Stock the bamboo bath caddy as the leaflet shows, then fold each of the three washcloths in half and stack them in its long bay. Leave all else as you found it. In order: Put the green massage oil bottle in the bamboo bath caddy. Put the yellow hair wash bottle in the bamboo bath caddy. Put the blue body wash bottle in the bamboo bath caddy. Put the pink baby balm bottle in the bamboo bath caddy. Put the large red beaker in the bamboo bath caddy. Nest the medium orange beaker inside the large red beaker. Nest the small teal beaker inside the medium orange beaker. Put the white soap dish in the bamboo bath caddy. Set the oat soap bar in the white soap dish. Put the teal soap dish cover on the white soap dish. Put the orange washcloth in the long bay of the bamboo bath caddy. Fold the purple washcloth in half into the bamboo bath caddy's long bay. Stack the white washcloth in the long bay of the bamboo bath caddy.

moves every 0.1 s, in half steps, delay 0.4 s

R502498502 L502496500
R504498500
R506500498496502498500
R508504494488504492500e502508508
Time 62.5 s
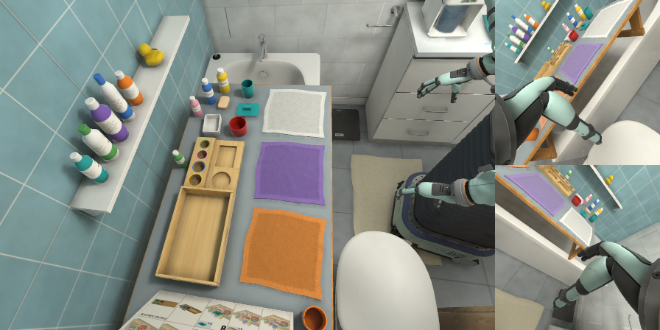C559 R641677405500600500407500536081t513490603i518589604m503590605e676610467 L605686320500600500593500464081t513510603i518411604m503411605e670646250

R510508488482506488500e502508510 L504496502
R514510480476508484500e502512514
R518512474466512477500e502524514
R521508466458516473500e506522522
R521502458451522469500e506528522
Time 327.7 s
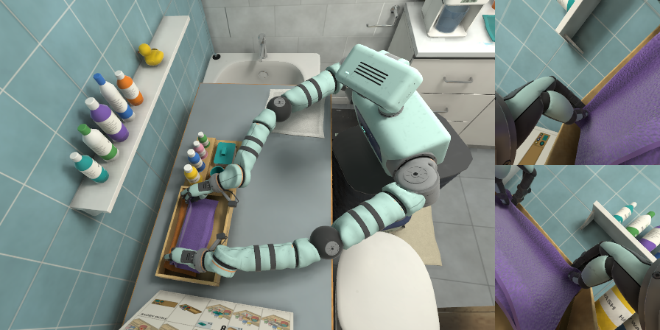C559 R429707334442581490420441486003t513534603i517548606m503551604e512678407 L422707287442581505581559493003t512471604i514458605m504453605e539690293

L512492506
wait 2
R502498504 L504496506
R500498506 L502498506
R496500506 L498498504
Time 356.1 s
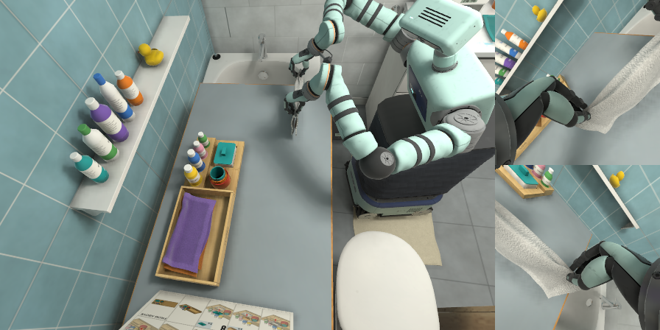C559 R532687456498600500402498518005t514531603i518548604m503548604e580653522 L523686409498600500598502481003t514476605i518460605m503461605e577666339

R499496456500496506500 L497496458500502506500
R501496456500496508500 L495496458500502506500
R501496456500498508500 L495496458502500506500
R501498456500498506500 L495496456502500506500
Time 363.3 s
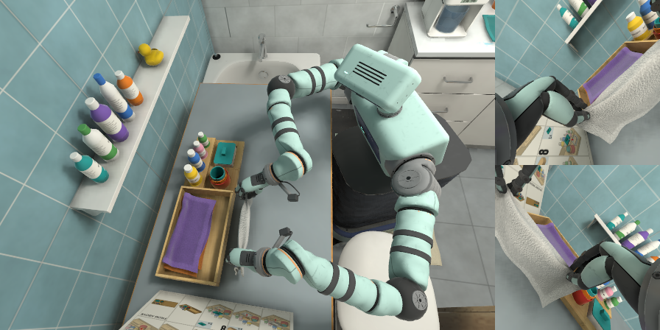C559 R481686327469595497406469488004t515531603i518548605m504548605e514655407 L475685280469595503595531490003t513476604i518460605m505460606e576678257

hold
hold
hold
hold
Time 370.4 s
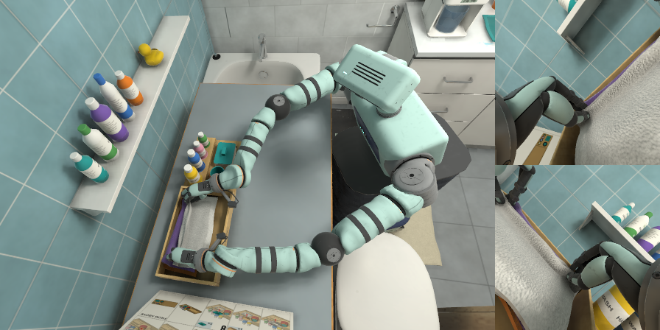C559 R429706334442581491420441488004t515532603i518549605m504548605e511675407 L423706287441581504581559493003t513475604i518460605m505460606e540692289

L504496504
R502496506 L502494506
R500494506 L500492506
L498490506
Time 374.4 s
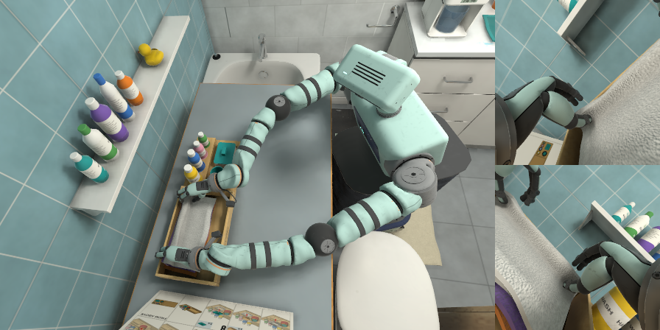C559 R428705334442581491420441488030t513518604i518560605m504561605e511675406 L419704287441581505581559492030t513482605i518439605m504439605e536688294

hold
R506490504 L510490504
R508484504500500498500 L512484504
R510476504500500496500 L516474504500500498500
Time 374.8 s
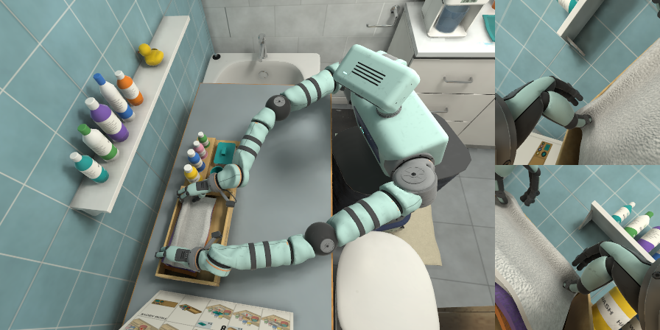C559 R428705334442581491420441488030t513518604i518560605m504561605e511675406 L419704287441581505580559492030t513482605i518439605m504439605e536688295

R514468502500500496500 L518468502500500496500
R518466500500500496500 L522466502500498494500
R520468502500500494500e502480498 L526468502500500494500
R524470502502500492500 L530472501498500492500
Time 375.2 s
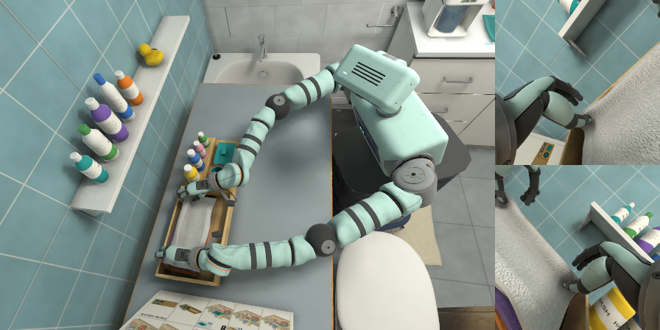C559 R428704334442581491420442487030t513518604i518560605m504561605e511674406 L420702287442581505581559492030t513482605i518439605m504439605e536688294

R528474500502500492500 L534474501498500492500
R532478501500500490500 L534478501500500490500
R532476501500500490500 L534480499500500490500
R530478501502500490500 L536478499500500490500
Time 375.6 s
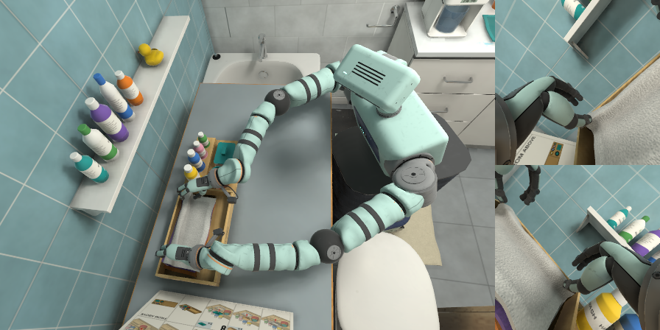C559 R432697334446584491417445487030t513518604i518560605m504561605e511670407 L424696287445584505583555492030t513482605i518439605m504439605e538686289

R530478499502500490500 L536478499498500490500
R532478499502500490500 L534480501498500490500
R530478501502500490500 L534480501500500490500
R528478500500500490500 L532480499500502490500
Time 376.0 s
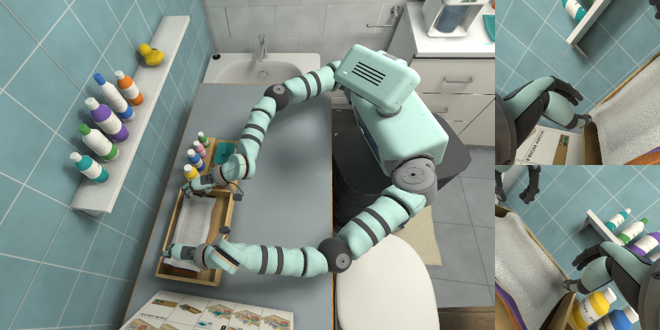C559 R438693333452587492414451487030t513518604i518560605m504561605e510666409 L431692286452587504587549492030t513482605i518439605m504439605e542685283

R528480500500500490500 L530482499500502490500e508484490
R522484500 L524484500
R514488500502500496500 L516488500500500496500
R508492502 L508494502
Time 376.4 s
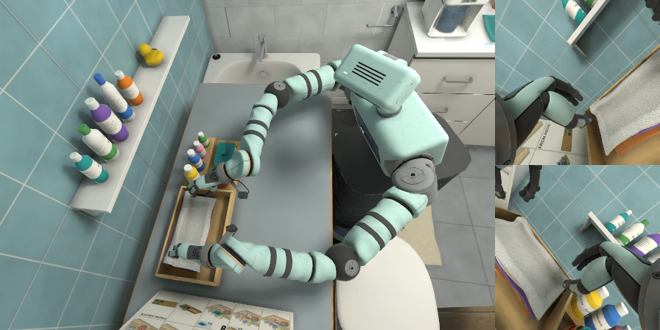C559 R444689332459591494410458486030t513518604i518560605m504561605e511663409 L438688285458591503590542492030t513482605i518439605m504439605e546683278

R504496504
hold
hold
hold
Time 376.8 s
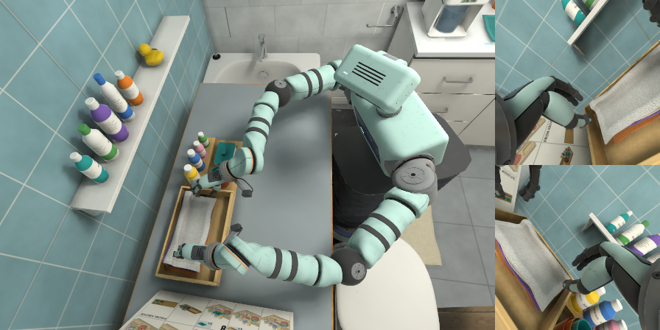C559 R448686331463593494409462485030t513518604i518560605m504561605e511661409 L442686284462593503592538492030t513482605i518439605m504439605e548681275

hold
hold
L500496502
L498496502
L500496502
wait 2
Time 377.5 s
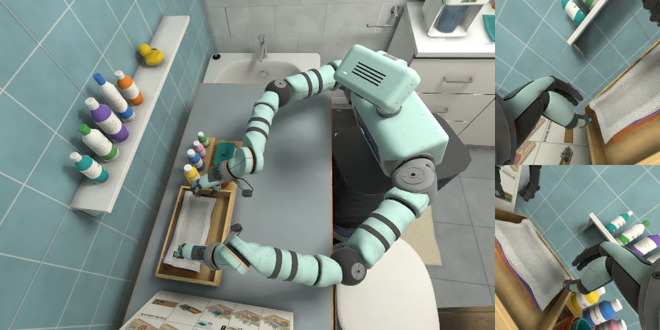C559 R448686332463593495408462485030t513518604i518560605m504561605e511661409 L442686284462593504592538492030t513482605i518439605m504439605e548681275

R510494504t500496500i500504500m500503500 L510494504t500503500i500498500m500497500
R520492506t500491500i500509500m500509500 L518492504498500498500t500509500i500492500m500491500
R532488509500498498500t500486500i500514500m500514500 L532488505t500514500i500487500m500486500
R544486509500496496500t500483500i500517500m500517500e496486516 L544486507500500496500t500518500i500483500m500483500
R550484511500498496500t500482500i500517500m500517500 L550484509t500517500i500485500m500483500
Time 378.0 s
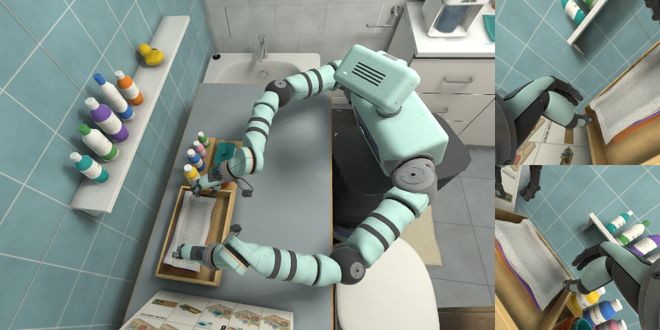C559 R448687332463593495408462485030t513518604i518560605m504561605e511661409 L441686284462593504592538492030t513482605i518439605m504439605e548681276

R552484511500498494500 L550482509500500496500t500513500
R550484511500496494500 L550484507500500494500i500493499
R550484511502496496500 L550484507500500494500
R550484511502498496500 L550484507
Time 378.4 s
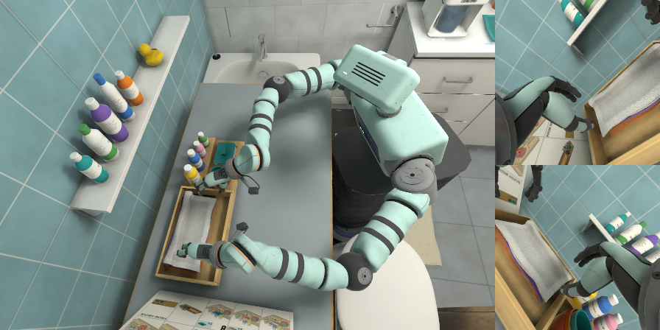C559 R454685332464593494408464484055t513506605i518574605m504574605e510658412 L447685285464593503593536491055t513494605i518427606m503426606e552680272

R552482509500498494500 L550482507500500496500
R552482509500498494500 L552482507500500494500
R550484511502498496500 L550484509500502494500
R550484511502496496500 L550484509500502494500
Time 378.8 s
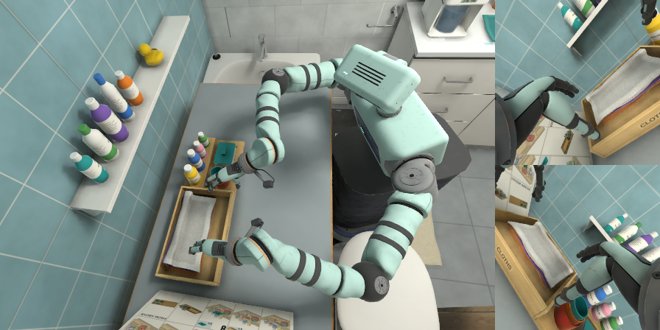C559 R465682334467594494408466482079t513493604i518585605m504585605e510655417 L458682286467594502594533492079t513507604i518415605m503415606e560679266

R550484509502496494500 L550484507
R548484509 L548484507500500496500
R546484509500498496500 L544484507500500494500
R536488509500498496500 L534486507
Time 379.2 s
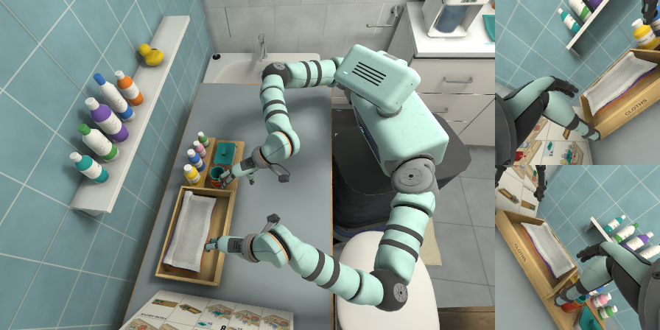C559 R476679336470595494407470480080t513493604i518585605m504585605e510651419 L469679287470595502595530491080t513507604i518415605m503415606e567676261

R522492506 L522490504
L510494502
R504496502
hold
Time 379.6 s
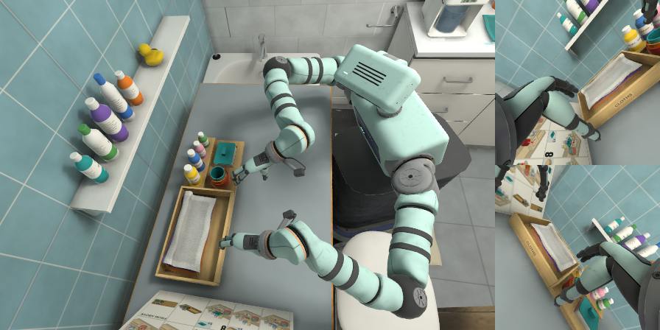C559 R487676337473596493407473477080t513493604i518585605m504585605e511647420 L480677288473596502596527491080t513507604i518415605m503415606e575672258

hold
hold
hold
hold
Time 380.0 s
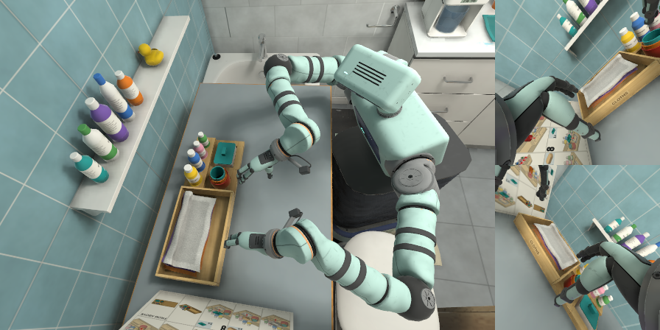C559 R490676337474596494406474477080t513493604i518585605m504585605e512645420 L482676288474596502596526491080t513507604i518415605m503415606e577671257

R500498502
hold
hold
R502496502
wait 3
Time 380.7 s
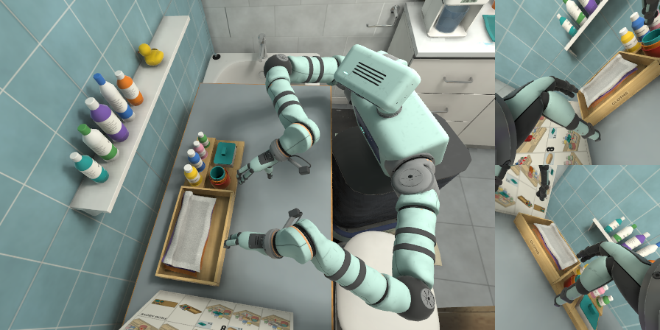C559 R489676337474596494406474477080t513493604i518585605m504585605e512646420 L482676288474596502596526491080t513507604i518415605m503415606e577671257

hold
hold
hold
hold
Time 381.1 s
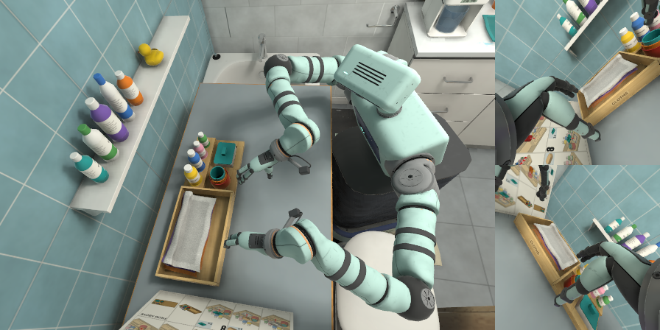C559 R489676337474596494406474477080t513493604i518585605m504585605e512645420 L482676288474596502596526491080t513507604i518415605m503415606e577671257

hold
hold
hold
hold
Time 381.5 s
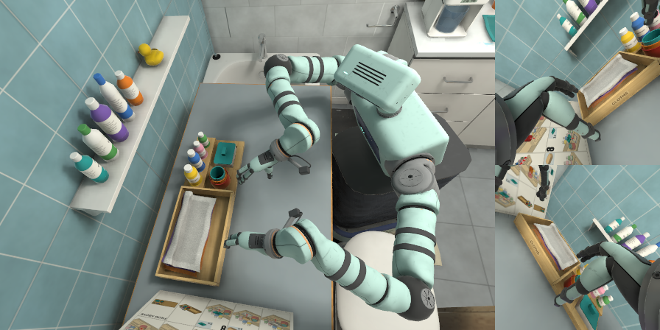C559 R489676337474596494406474477080t513493604i518585605m504585605e512645420 L482676288474596502596526491080t513507604i518415605m503415606e577671257

done
